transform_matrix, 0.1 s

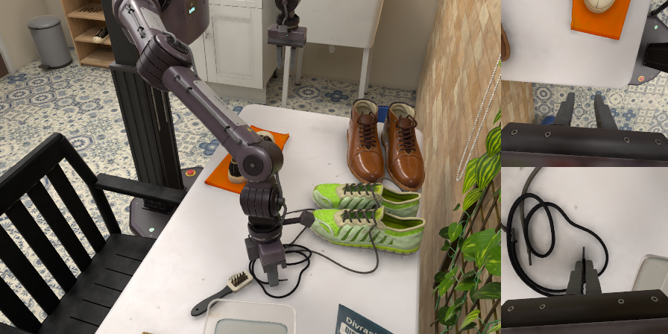R 551 -613 15, 16 -12 -98, 49 -85 18, 3. L 400 60 186, 0 0 -100, -100 0 0, 30. Camera 698 -1146 775, -26 73 -63, 95 32 -2
right matrix: 0.857 0.491 0.157 0.551 0.510 -0.852 -0.122 -0.613 0.074 0.185 -0.980 0.015; gripper: 0.003
left matrix: -0.002 -1.000 -0.003 0.400 -1.000 0.002 0.003 0.060 -0.003 0.003 -1.000 0.186; gripper: 0.030

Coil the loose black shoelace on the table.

right matrix: 0.857 0.491 0.157 0.551 0.510 -0.851 -0.122 -0.612 0.074 0.185 -0.980 0.016; gripper: 0.000
